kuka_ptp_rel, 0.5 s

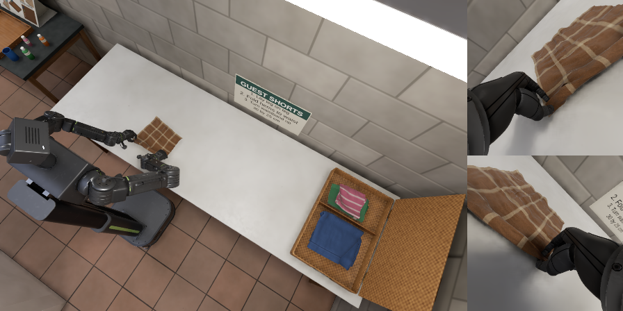R joints 51 30 -117 95 -1 -61 115, 393 -99 12, 0 4 -100, 100 -1 0, 3, tips 13 29 104, 13 52 104, 5 37 62, -8 34 53, -18 33 49. L joints 29 39 -86 96 -8 -55 93, 396 130 12, 1 -4 -100, -100 0 -1, 2, tips 13 -29 104, 13 -51 105, 5 -36 62, -9 -33 55, -18 -34 48. Torso joints 901. Base. Camera 147 -751 1583, 30 16 -94, 53 -85 3

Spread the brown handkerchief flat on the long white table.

R: PTP_REL {A1 -0.59, A2 0.26, A3 -0.08, A4 0.89, A5 -0.79, A6 -0.90, A7 0.35}
R: GRIP(27.5)
R: SET_thumb({thumb_x -0.6, thumb_y -14.7, thumb_z -1.2})
R: SET_index({index_x -1.1, index_y 14.2, index_z -0.2})
R: SET_ring({ring_x 0.0, ring_y -0.1, ring_z 2.9})
R: SET_little({little_x 0.9, little_y 0.3, little_z 0.6})
L: PTP_REL {A1 0.47, A2 0.38, A3 -1.64, A4 0.90, A5 -0.68, A6 -0.73, A7 1.57}
L: GRIP(24.5)
L: SET_thumb({thumb_x -0.1, thumb_y 13.4, thumb_z -0.1})
L: SET_index({index_x -1.4, index_y -11.1, index_z 0.1})
L: SET_little({little_x 0.0, little_y 0.2, little_z 1.0})
